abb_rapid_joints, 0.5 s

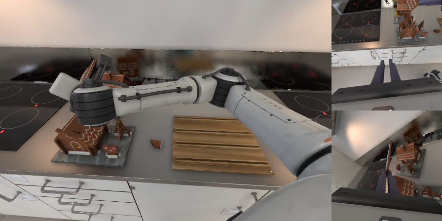R joints 84 18 -82 109 18 -82 -51, 609 25 232, 93 18 -33, -13 -69 -72, 7. L joints 67 110 -44 120 -65 69 -10, 394 411 246, 56 -26 -79, -43 -90 -1, 17. Torso joints 390. Base. Head -28 39. Camera 146 -40 461, 68 -36 -64, -47 -88 0
T_ROB_R: MoveAbsJ [84.4,18.1,-82.0,108.7,17.7,-82.5,-51.4], vmax, fine, tool0;
T_ROB_R: g_MoveTo 6.6;
T_ROB_L: MoveAbsJ [67.2,109.9,-43.8,119.8,-64.7,69.5,-9.7], vmax, fine, tool0;
T_ROB_L: g_MoveTo 16.8;
Set_torso [389.7];
Set_base [0.0,0.0,0.0];
Set_head [-27.8,39.5];

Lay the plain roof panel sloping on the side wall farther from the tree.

T_ROB_R: MoveAbsJ [88.6,-8.1,-79.7,85.5,25.2,-92.0,-46.6], vmax, fine, tool0;
T_ROB_R: g_MoveTo 6.9;
T_ROB_L: MoveAbsJ [67.3,110.0,-44.0,119.9,-64.7,69.3,-9.9], vmax, fine, tool0;
Set_torso [390.6];
